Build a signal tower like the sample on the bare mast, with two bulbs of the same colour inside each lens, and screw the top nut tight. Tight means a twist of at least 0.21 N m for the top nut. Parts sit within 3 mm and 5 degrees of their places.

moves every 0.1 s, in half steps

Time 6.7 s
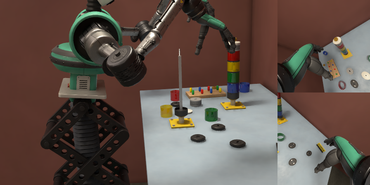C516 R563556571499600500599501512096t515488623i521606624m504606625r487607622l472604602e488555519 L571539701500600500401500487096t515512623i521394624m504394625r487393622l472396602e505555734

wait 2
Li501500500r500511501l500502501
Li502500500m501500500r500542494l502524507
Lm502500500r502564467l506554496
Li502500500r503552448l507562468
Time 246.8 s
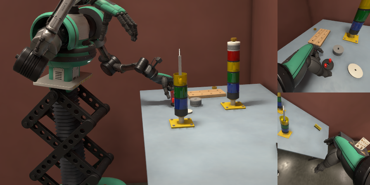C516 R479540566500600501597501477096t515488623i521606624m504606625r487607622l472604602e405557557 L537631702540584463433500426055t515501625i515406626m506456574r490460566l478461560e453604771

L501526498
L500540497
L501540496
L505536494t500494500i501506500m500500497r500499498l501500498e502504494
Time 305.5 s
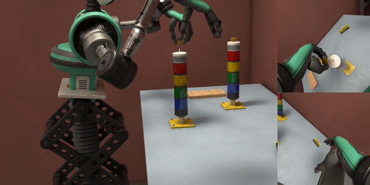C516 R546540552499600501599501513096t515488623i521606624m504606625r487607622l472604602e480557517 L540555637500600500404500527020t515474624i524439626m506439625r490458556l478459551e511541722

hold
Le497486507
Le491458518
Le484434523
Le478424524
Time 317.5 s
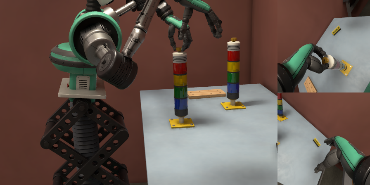C516 R547540552499600501599501513096t515488623i521606624m504606625r487607622l472604602e480557517 L538561633500600501415499552019t516471624i525437626m506436625r490458557l478458551e501515730

L500496503497614500500r499499499
L500496503497610500500
L502498501499610502500e530586485
L502498501499614502500
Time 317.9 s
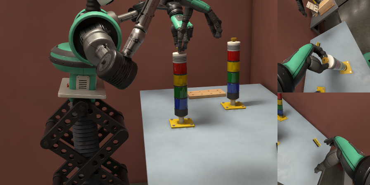C516 R546540552499600501599501513096t515488623i521606624m504606625r487607622l472604602e480557517 L539561633501600501477499597019t516471624i525436626m506436625r490457556l478458551e504530733

L502498501500620503500
L502496501500622503500
L502498501500624503500e538504399
L503498500500624503500
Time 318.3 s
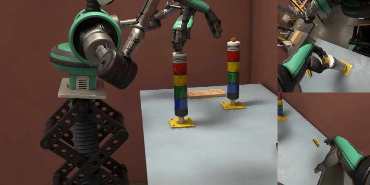C516 R546540552499600501599501513096t515488623i521606624m504606625r487607622l472604602e480557517 L539561633501600500557499582019t517470624i525436626m506436625r489457556l478458551e513538717

L501498498500622503500t499487496i497512496e521460385
L500498500500590503500e511456414
L502496501502544501500
hold
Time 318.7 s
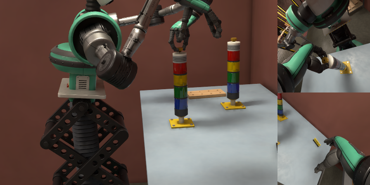C516 R546540552499600501599501513096t515488623i521606624m504606625r487607622l472604602e481557517 L539561632501600499594499534020t517471624i524436626m506436625r489457556l478458551e515532702

hold
hold
hold
L502496501500498503500t499491498i499508498m500505499
Lt500498500i500502500m500501500
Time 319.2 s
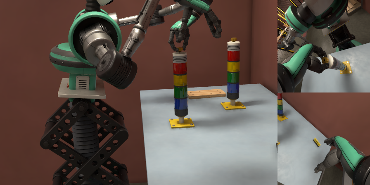C516 R546540552499600501599501513096t515488623i521606624m504606625r487607622l472604602e480557517 L539561632501600499594500533020t516471624i524436626m506436625r489457556l478458551e515532701

Lt500501500i500499500m500499500
L502498501502500501500t500501500i499499500
L500498500t500502499i499499499m500499499
L500498500502498501500t500503499i499498499m500498499
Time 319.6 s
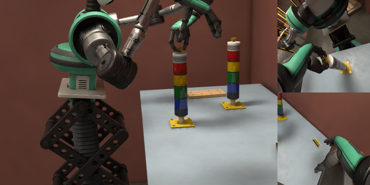C516 R546540552499600501599501513096t515488623i521606624m504606625r487607622l472604602e480557517 L539561632500600500594500533024t516472624i524433626m506433626r489457556l478458551e515532701

Lt500505500i500494499m500495499r500501502l500501501
L500500500500494500500t499504501m500495500r501503503l501503503
L499500502500458500500i500497500m500497500r500502506l500501504
L499500502500414500500i500501500r500501504l500501503e486500587
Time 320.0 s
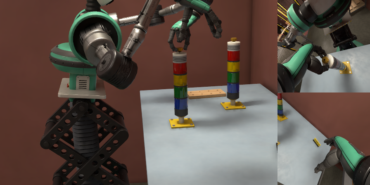C516 R546540552499600501599501513096t515488623i521606624m504606625r487607622l472604602e480557517 L539561632500600500590500544034t516477624i524427625m506429625r490460559l478460554e515533704

L499500504500388500500r500500503l500499504
L498498506499384502500r500500502l501501504e465486610
L496498505499384502500r500500502l501501504
L496498502499384502500r500500502e452458585
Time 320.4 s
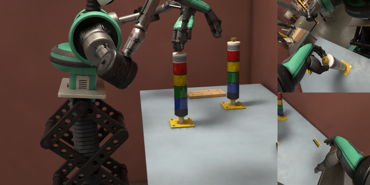C516 R546540552499600501599501513096t515488623i521606624m504606625r487607622l472604602e481557517 L539561633500600501533499594033t515477625i524429625m506429625r490460563l479461558e509530725

L496498499498386499500r500500502
L496498499498388499500r500500502
L496498499497392500500e455420520
L497498500499394502500
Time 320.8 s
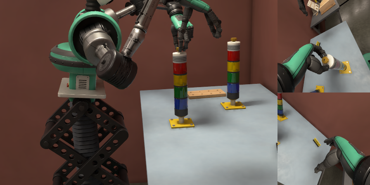C516 R546540552499600501599501513096t515488623i521606624m504606625r487607622l472604602e480557517 L539561633500600501457499590033t515477625i524429625m506429625r490460565l479461559e500517734

L498498499500394500500
L498498499501392498500
L498500499501388498500e489422424
L498500499500386500500
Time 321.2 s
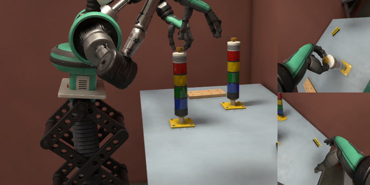C516 R546540552499600501599501513096t515488623i521606624m504606625r487607622l472604602e481557517 L538561633499600500407500536033t515477625i524429625m506429625r490460566l479461559e495501725

L500500497502384501500e498440388
L500502497503384500500
L500500497504384501500e501470378
L500500497504384501500
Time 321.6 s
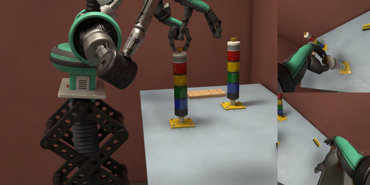C516 R546540552499600501599501513096t515488623i521606624m504606625r487607622l472604602e481557517 L538561633500600499409500457033t515477625i524429625m506429625r490460566l479461559e495492704

L500500497502382501500e534532404
L500500497502384501500e561576428
L500502500502384504500e558584441
L500504500502384504500e521544432
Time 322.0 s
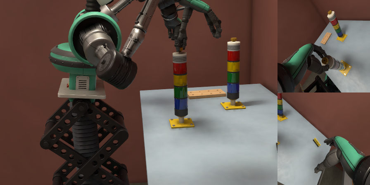C516 R546540552499600501599501513096t515488623i521606624m504606625r487607622l472604602e481557517 L539561632501600499469499405033t515477625i524429625m506429625r490460566l479461559e504502688

L498500499503412503500e494508444
L497498497502456501500
hold
hold
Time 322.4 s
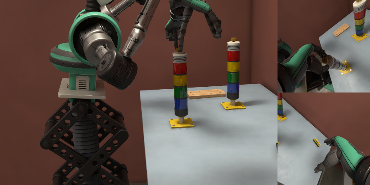C516 R546540552499600501599501513096t515488623i521606624m504606625r487607622l472604602e481557517 L538561632500600500508500400033t515477625i524429625m506429625r490460566l479461559e503503681

hold
hold
hold
hold
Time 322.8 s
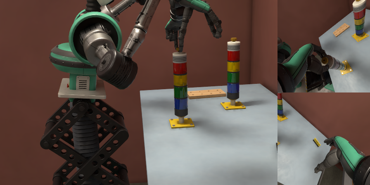C516 R546540552499600501599501513096t515488623i521606624m504606625r487607622l472604602e481557517 L539561632500600500508500400033t515477625i524429625m506429625r490460566l479461559e503503681

hold
Lt500496500i500504500m500503500
Lt500490500i500509500m500508500
Lt500489500i500511500m500511500
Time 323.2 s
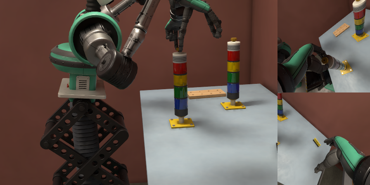C516 R546540552499600501599501513096t515488623i521606624m504606625r487607622l472604602e481557517 L539561632500600500508500400023t515472625i524434626m506433625r490460566l479461559e503503681

Lt500496499i499502500m500502500
Lt501491497i498503498m500502498r500499498l500499498
Lt501485495i498505497m499504497r500500497l501500497
L498500499500510500500t501485495i499507497m499506497
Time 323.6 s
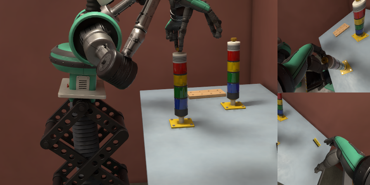C516 R546540552499600501599501513096t515488623i521606624m504606625r487607622l472604602e481557517 L539561632500600500508500400021t516470624i524434625m506433625r490460563l479461557e503503681

L496500502500550500500t501485496i499509498m500507498r500500497l501499497e510506532
L496498502498590499500r500500497l501500498
L497498503498612499500t500486496l500500498
L499498504500618497500t499486496r500500497l500500498e490476582
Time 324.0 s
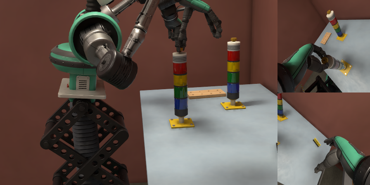C516 R546540552499600501599501513096t515488623i521606624m504606625r487607622l472604602e481557517 L538561632500600500449500414020t517470624i524435625m506434625r490460560l479461555e504502690

L499498504500618497500
L499498504498618499500t499485495i499507498r500499497l500499498
L499498504500616500500
L501498506500616500500
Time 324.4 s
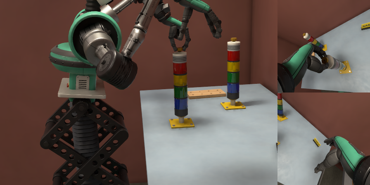C516 R546540552499600501599501513096t515488623i521606624m504606625r487607622l472604602e481557517 L538561633500600501402500479020t517470624i524435625m506435625r490459557l479460552e503502709

L502498504498616499500r500499499l500499499
L502496504498618499500e487560605
L502496504498618499500
L502498504497616500500t498485496r499499499l500499499
